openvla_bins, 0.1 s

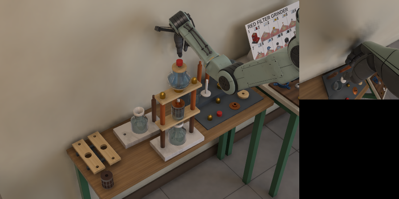R 146 -224 1979, 3 74 67, 31 -64 70, 30, tips 20 31 149, 31 81 150, 9 81 150, -13 48 79. Base. Camera 1509, -2 -73 -68

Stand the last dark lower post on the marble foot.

130 140 141 129 126 126 67 128 128 128 128 128 128 128 128 128 128 128 128 128 128 128
